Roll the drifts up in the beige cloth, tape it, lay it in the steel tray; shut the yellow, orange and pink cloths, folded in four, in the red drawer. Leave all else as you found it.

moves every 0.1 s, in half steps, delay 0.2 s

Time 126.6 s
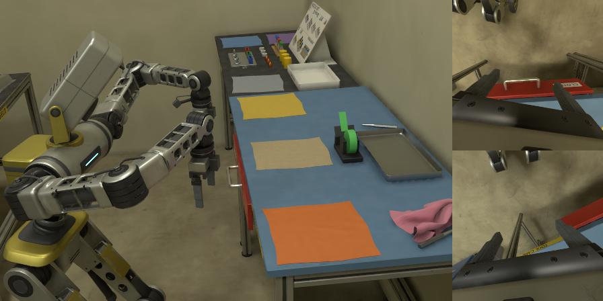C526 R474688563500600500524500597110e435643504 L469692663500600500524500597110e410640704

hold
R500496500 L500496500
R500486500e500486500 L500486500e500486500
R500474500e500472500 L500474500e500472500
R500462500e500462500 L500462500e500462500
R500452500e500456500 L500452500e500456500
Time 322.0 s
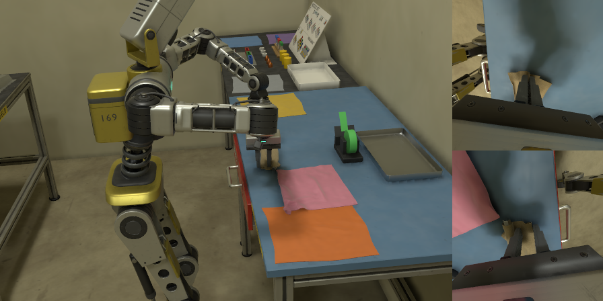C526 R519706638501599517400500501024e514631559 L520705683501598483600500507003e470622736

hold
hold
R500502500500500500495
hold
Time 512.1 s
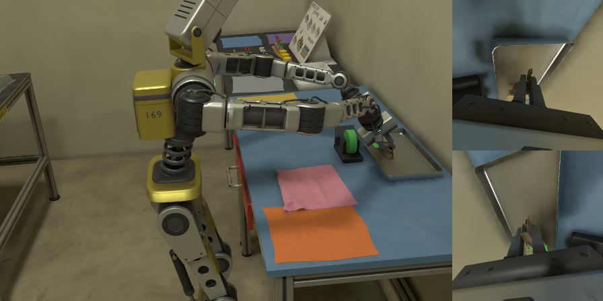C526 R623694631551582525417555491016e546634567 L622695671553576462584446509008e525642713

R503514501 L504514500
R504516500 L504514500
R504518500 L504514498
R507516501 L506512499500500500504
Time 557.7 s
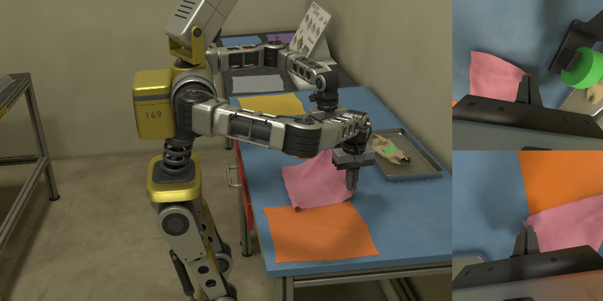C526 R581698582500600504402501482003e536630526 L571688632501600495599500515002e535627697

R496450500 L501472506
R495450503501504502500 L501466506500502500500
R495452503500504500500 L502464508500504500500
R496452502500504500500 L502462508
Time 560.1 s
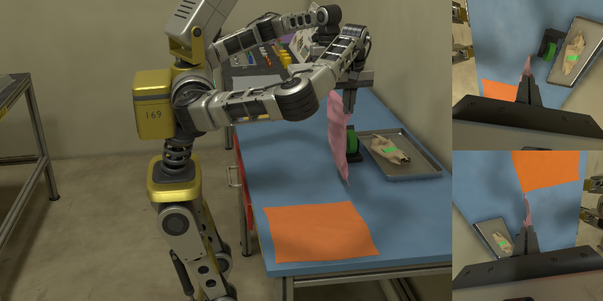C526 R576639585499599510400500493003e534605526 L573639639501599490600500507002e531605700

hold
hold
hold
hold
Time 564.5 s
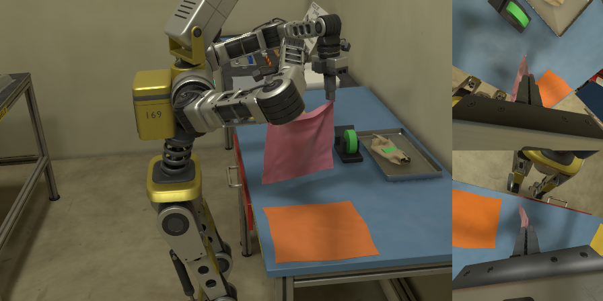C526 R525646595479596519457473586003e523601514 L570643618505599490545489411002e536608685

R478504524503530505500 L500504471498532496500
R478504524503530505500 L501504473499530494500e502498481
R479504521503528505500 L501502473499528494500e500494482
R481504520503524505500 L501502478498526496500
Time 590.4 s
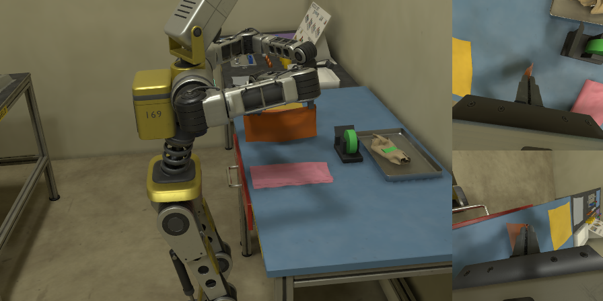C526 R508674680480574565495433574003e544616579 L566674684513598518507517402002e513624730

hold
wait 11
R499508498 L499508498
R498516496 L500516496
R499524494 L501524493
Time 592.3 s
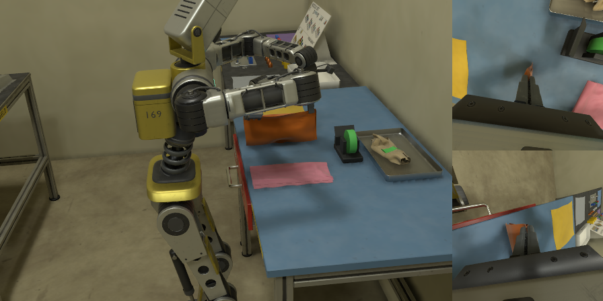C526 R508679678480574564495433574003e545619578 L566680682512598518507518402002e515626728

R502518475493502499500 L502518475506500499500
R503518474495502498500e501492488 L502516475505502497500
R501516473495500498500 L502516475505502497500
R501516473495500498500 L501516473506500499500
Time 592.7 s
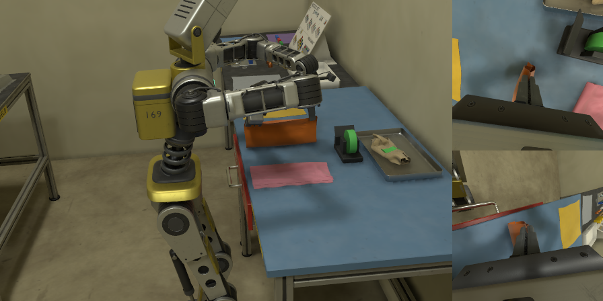C526 R508683674480576561495437577003e545619576 L566683678513597521507520402002e518628725

R501516473495500498500 L503516472506500499500
R502518475496502500500 L503518474506500499500
R502520477496502500500 L502520477508500498500
R500520476494500501500 L501520478508500498500
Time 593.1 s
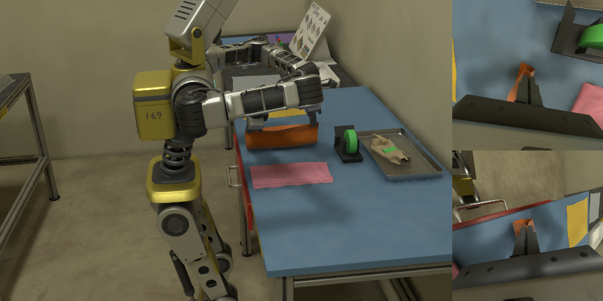C526 R509687667482579558494440580003e546619573 L567687671514596526507525403002e523630718

R502520475495500498500 L502518475508502498500
R502518475495500498500 L502518475509502500500
R500520476496500500500 L502520475509500500500
R501520478496500500500 L502520477506500499500
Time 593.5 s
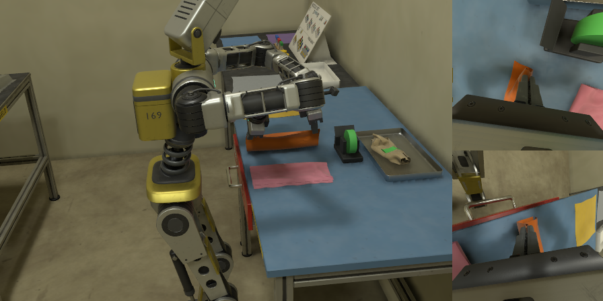C526 R509691663483581556494443582003e546620571 L567691667515594531507530405002e526632714

R502520477495500498500 L502518477506500499500e516500468
R502518475495502498500 L501518478508500498500e515504466
R500520476495502498500 L502518475508500498500e514510465
R501520478496500500500 L501522478507500501500e513514465
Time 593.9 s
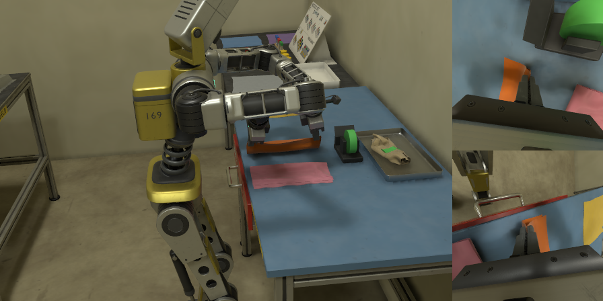C526 R510696657484584552494446584003e546621568 L567696661515592537507536407002e531634705

R502520477496500500500 L502520477507500501500
R501522478495500498500 L502520477507502501500
R501522478495500498500 L501520478509502500500
R501520479493502499500 L501520479508500498500
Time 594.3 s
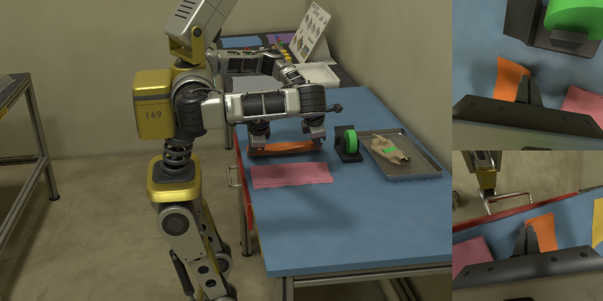C526 R510700653485585550494449586003e546622566 L568700657514590541507541409002e533636699

R500516482 L502518481506500499500
R500512487497500499500e501500497 L500512487504500500500
R501510488497500499500e500494500 L500508491
Re502498499 L502506495
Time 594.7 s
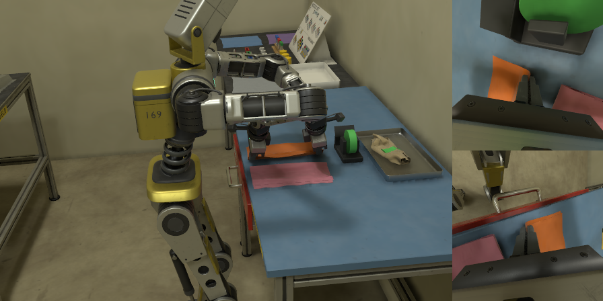C526 R510704648486587547494452588003e547624564 L568704652514587546506546411002e535639691

hold
hold
hold
R500500500500500500510 L500498500500500500510
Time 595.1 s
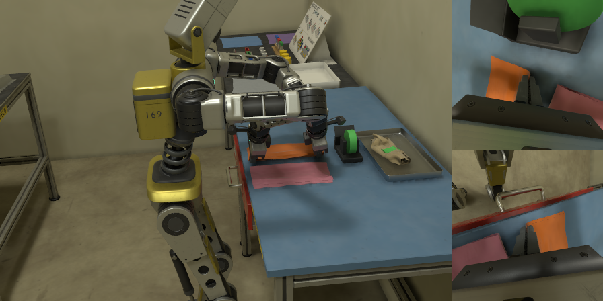C526 R510705647486588546494453588003e547624564 L568705651514587547506546412002e535639690

R499498498500500500507 L499498498501500502507
L499496498
R501496497500500500504 L501496497500500500505
R501496497 L501496497
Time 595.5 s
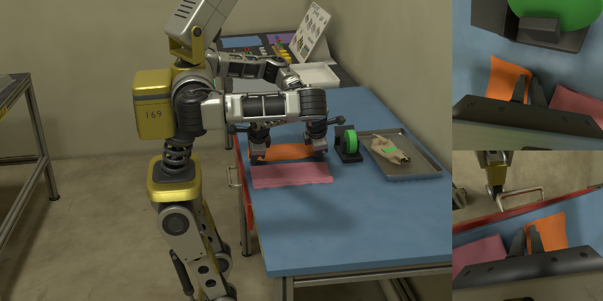C526 R510705647486588546494453588009e547624564 L568705651514587547506547412009e535639690

R501496497500500500503 L500498496500500500507
R499498498
R499498498 L500498500
hold
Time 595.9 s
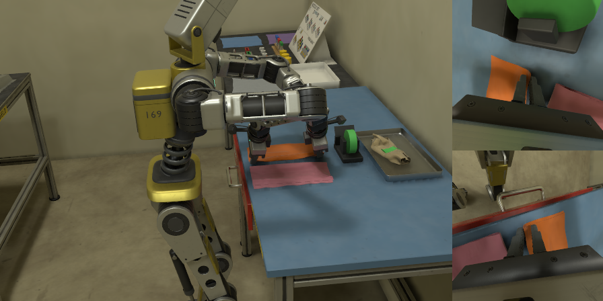C526 R510704646486588546494453588016e547623563 L568704650514587547506547412009e535639689

hold
hold
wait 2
R501496484500500500503 L501496484500500500503
R503488468497498499509 L502488471497498499509
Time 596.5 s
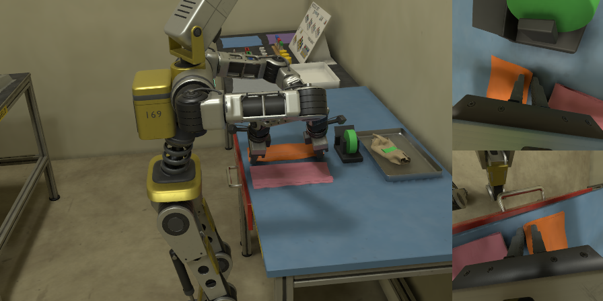C526 R510704646486588546494453588016e547623563 L568704650514587547506547412016e535639689

R503468463491496500500 L501466469490496502500
R503450468482492500500 L500450482482490504503
R505452473482484495500e489424505 L496452502479482503500e498468529
R508464474486478493505 L491464519483474501500e496464539
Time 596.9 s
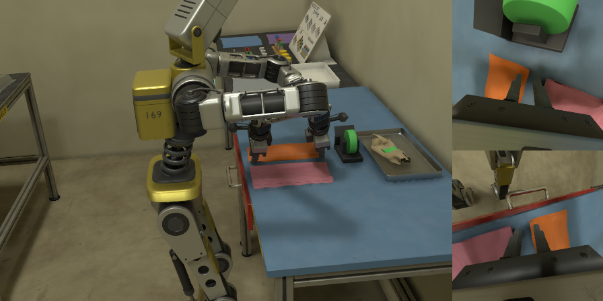C526 R511699640486590542492457590025e546618559 L568699645512589543508542410028e536638687

R510472475489472494500 L489472527486470502500e492476544
R512476474491470495500 L488476532485466505504e488490545
R512478474491468495500 L487478535485466505500
R513478476490468493504 L487478535486466502503
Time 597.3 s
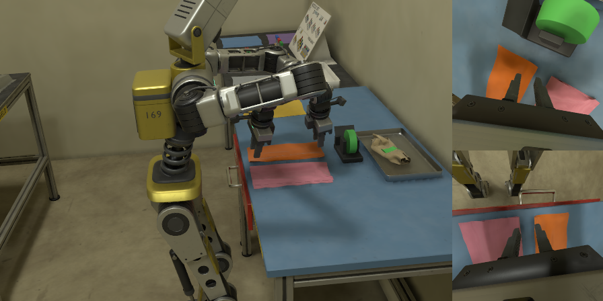C526 R513691634484594530475467591030e544606559 L566691649503594533525531408032e535632695

R513476476492468493500 L487478533486466502500
R513478476492468493500 L488478532486466504500
R512478474491470495500 L489478534486466504500
R515478475491470495504 L489478534486466502503
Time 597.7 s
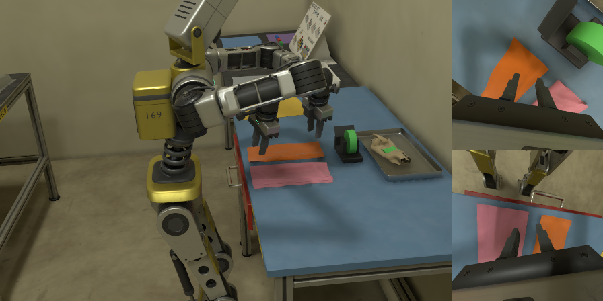C526 R516686628483597519450475583034e543603555 L563686657493598520550521416035e530631707

R516478477492468493500e493482494 L487478533487466501500
R519482480494468492500e494484496 L483482530489466501500
R527488487498466492500e497496495 L477488526491466500500
R534494493502466490500 L473494523492464497500
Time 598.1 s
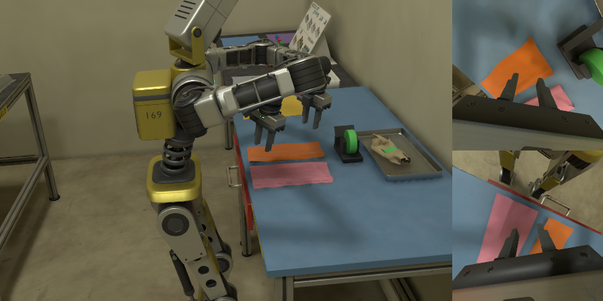C526 R519681623484598510431482570038e542600553 L560681664489599508570514430038e524631717

R537498494504466489500 L471498522496464495500
R535498495504464489500 L469498523496464495500
R537498494502464490500 L468496522496464495500
R538496496503466492500 L469496523494464496500
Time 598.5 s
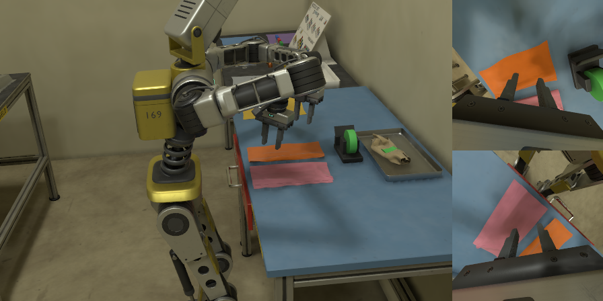C526 R527680622489599508414486549038e542601550 L554680669491600501586508450038e516631726

R536496496503466492500 L471496522494464496500
R536496496504464489500 L471496522496464497500
R535496495504464489500e498500490 L469496523496464497500
R535498495504466489500e498498490 L471496522494466496500
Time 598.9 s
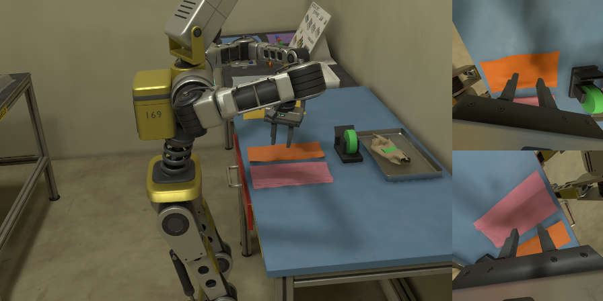C526 R535679621493599508403492525038e542603548 L548679674495600495597504475038e507631734

R534498497503468492500 L473498522494468496500
R530498497503470492500 L475498518496470497500
R525498497502478495500 L481498516496476497500
R516498497502484495500 L487498510497484499500
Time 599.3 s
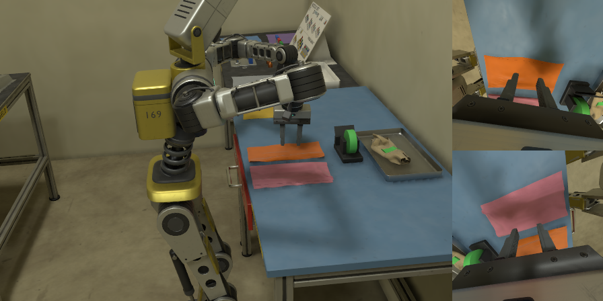C526 R542679620498600510400498500038e542603546 L542679678499600491600501500038e498631740

R508498498 L494500505500492500500
L498500501500498500500
hold
hold
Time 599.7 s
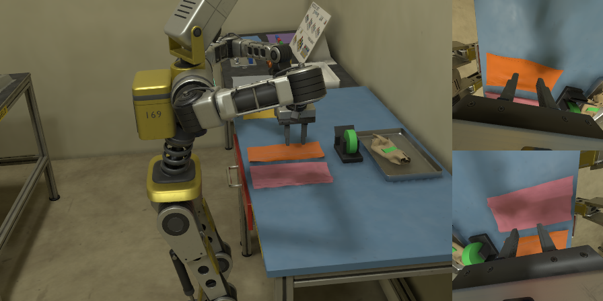C526 R544678620499599510400500493038e541604545 L540678680501599490600500507038e495630741

B499500500
L500500500 B491500500
B480500500
B474500500
B480500500
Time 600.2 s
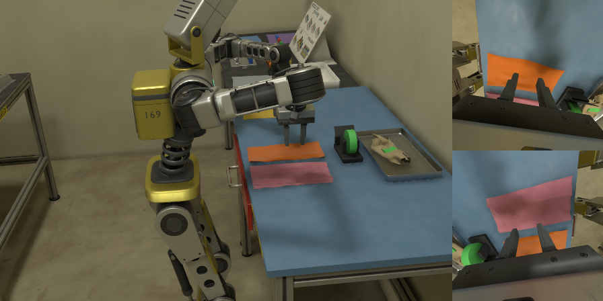C526 R541679620499599510400500493038e538604545 L537679679500599489600500507038e491630741

B492500499
B499500495
B500500488
B498500480
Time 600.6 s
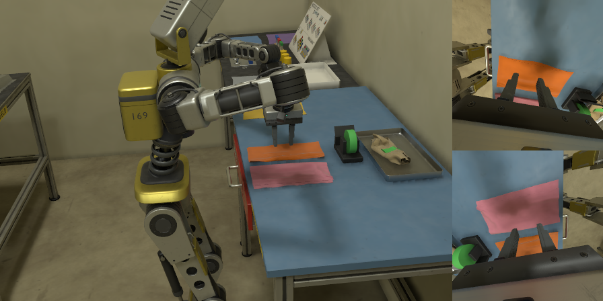C526 R535679619499599510400500494038e532604544 L531679679501599489600500506038e486630740

B497500473
B496500467
L502500499 B495500461
B493500454
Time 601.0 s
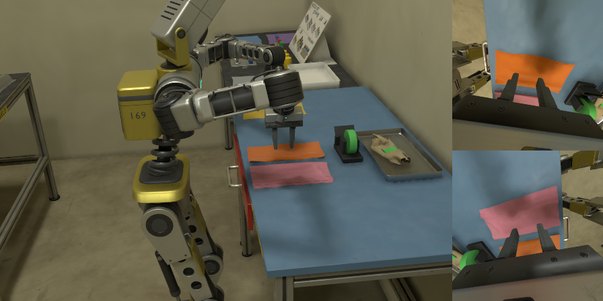C526 R534679612500599510400500501038e525604538 L535678672500599489600500499038e494630737

R499500498 B492501448
B492501443
L500500500 B492500438
B491500434
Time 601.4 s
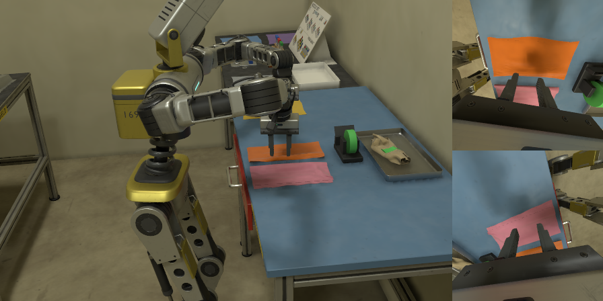C526 R530679601501599510401500514038e514604529 L538678660499599490599500486038e505630731

B491501429
B490501425
L500500500 B490501422
B489501420
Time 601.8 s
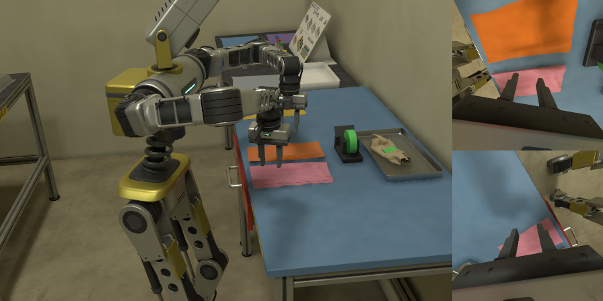C526 R521679584504599510406500534038e492604518 L541678641496599490594500466038e522630717

L499500498 B489501418
B489500416
B489501415
R499500498 B488501414
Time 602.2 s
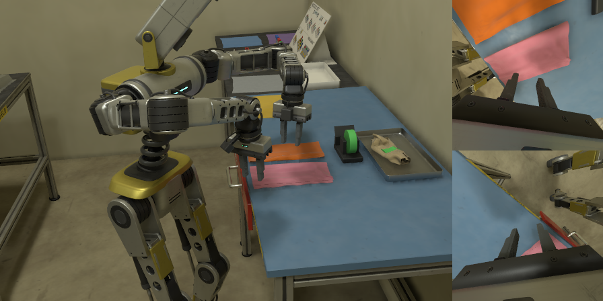C526 R506679568506599509417500556038e462604510 L540678617494599491583500445038e540630697

B488501414
B489501415
B489501417
B489501419
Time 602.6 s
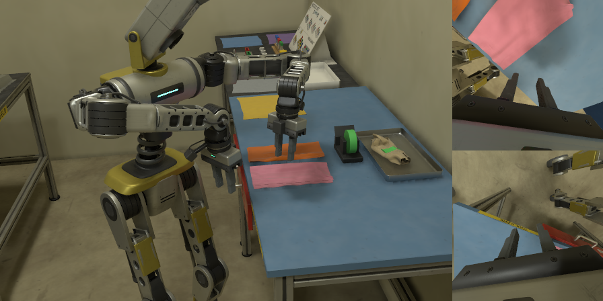C526 R484679553508599507436500577038e422604511 L530678591492599493564500423038e554630664

B489500422
B490500424
B491501428
B491501432
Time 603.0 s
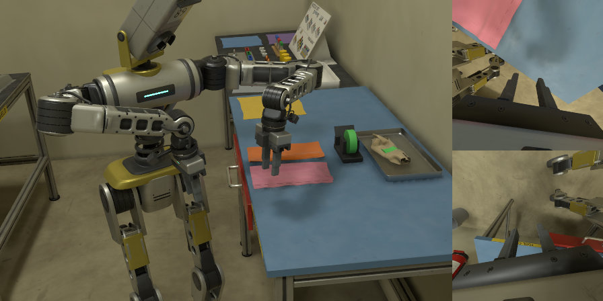C526 R463679546509599505456500590038e393604520 L517678572491599495544500410038e557630637

B491501436
R501500502 B492500441
B493500447
L503500501 B494500453
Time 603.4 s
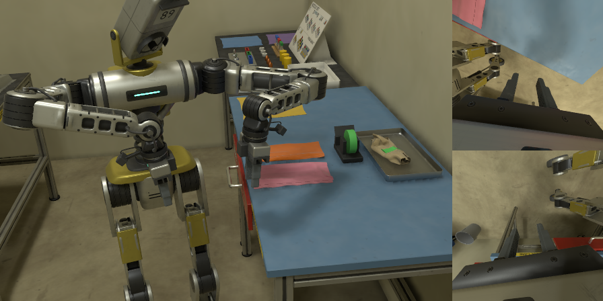C526 R446679544510599503474500597038e372604533 L504678559490599497526500403038e556630616

B494500458
B495500464
B496500471
R502500499 B497500479
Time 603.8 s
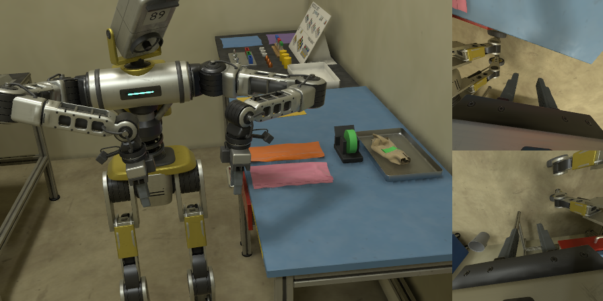C526 R434679545510599501487500599038e359604543 L493678553490599499513500401038e552630602

B498500485
L501500502 B499500492
B497500498
B489500500
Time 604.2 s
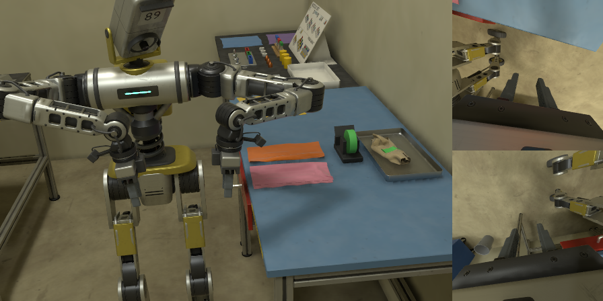C526 R430679546510599501492500600038e355604547 L489678551490599499509500400038e550630597

B477500500
R500498504 B465500500
B455500500
B446500500
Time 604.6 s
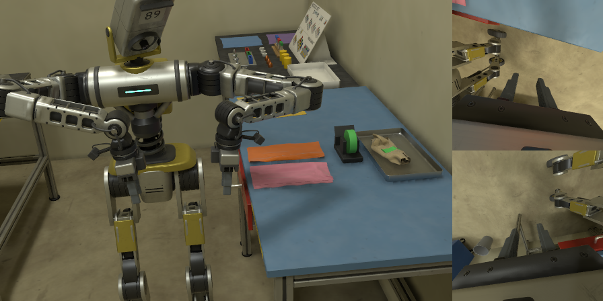C526 R429679554510599501492500600038e354604556 L489678559490599499509500400038e550630606

B439500500
B436500500
B434500500
B435500500
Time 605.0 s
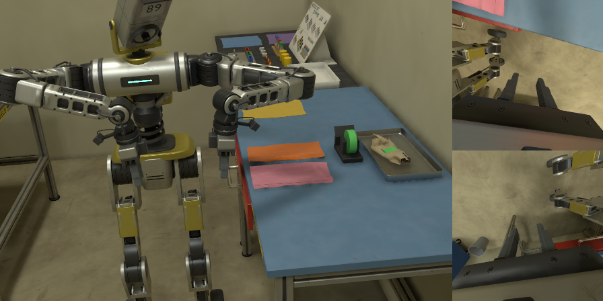C526 R427678579510599501492500600038e352604581 L486678584490599499509500400038e547630631

B438500500
B444500500
B452500500
L501502497 B462500500
